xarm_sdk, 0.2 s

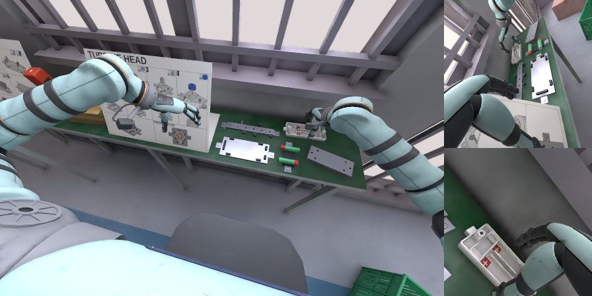R 561 -186 827, -1 0 -100, 99 11 -1, 67, tips 13 0 105, 20 79 105, 5 79 105. L 396 219 942, 0 0 -100, -51 86 0, 81, tips 13 10 103, 20 -89 104, 5 -89 105. Base. Head 14 52. Camera 144 19 1324, 47 15 -87, 24 -97 -4
right.set_servo_cartesian([561.2, -186.0, 827.3, -179.3, -0.3, 96.4])
right.set_gripper_position(704)
right.move_thumb(12.9, -0.1, 104.9)
right.move_index(19.9, 79.3, 105.4)
right.move_middle(5.2, 79.2, 105.3)
left.set_servo_cartesian([395.9, 218.9, 941.8, -179.8, -0.1, -149.2])
left.set_gripper_position(850)
left.move_thumb(12.7, 10.4, 103.3)
left.move_index(19.9, -89.0, 104.3)
left.move_middle(5.4, -89.5, 105.2)
base.move(0.0, 0.0, 0.0)
head.move(14.0, 52.0)

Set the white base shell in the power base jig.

right.set_servo_cartesian([571.6, -185.4, 818.7, -179.8, 0.2, 92.9])
right.set_gripper_position(750)
right.move_thumb(12.8, -2.4, 104.4)
right.move_index(19.9, 81.5, 105.4)
right.move_middle(5.2, 81.5, 105.2)
left.set_servo_cartesian([395.9, 218.8, 941.7, -179.8, -0.1, -149.2])
left.move_index(19.7, -88.9, 104.3)
left.move_middle(5.2, -89.5, 105.3)
base.move(-0.1, 0.0, 0.0)
